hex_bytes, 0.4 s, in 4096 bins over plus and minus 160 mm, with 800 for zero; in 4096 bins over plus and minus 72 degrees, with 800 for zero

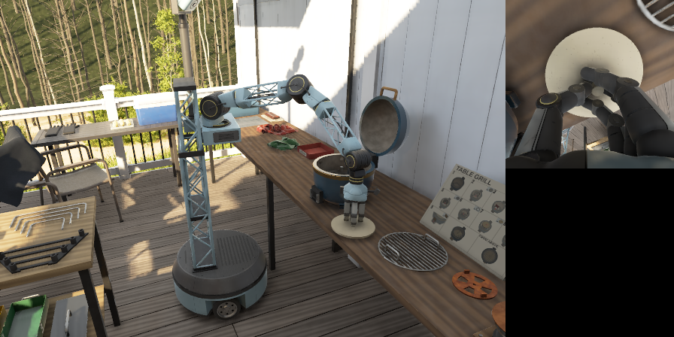R 411 853 1413, -2 100 -7, -23 -7 -97, 13, tips 0 -7 173, 30 -7 172, 0 29 178, -30 -7 172. Base. Camera 894, -2 38 92, 100 5 0

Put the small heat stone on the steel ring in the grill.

7FF8275C3800800800FFF800800800800800800800800800800800800800800800
